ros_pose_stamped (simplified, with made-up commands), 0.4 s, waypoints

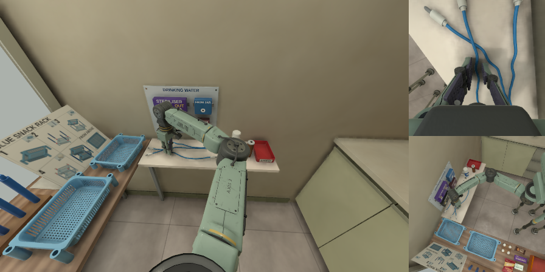R 837 7 23, 5 5 -100, 75 -67 0, 20. Base. Head -16 38. Camera 239 -24 561, 76 -22 -61, -28 -96 0
pose: {position: {x: 0.8374, y: 0.0073, z: 0.0234}, orientation: {x: -0.912, y: -0.408, z: -0.031, w: 0.012}}
gripper: {position: 0.0200}
base: {forward: 0.0000, left: 0.0000, turn_left: 0.000}
head: {pan: -0.279, tilt: 0.662}

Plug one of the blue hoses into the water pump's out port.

pose: {position: {x: 0.8584, y: 0.0319, z: 0.0222}, orientation: {x: -0.860, y: -0.510, z: -0.031, w: 0.015}}
base: {forward: 0.0000, left: -0.0002, turn_left: 0.000}
head: {pan: -0.268, tilt: 0.664}
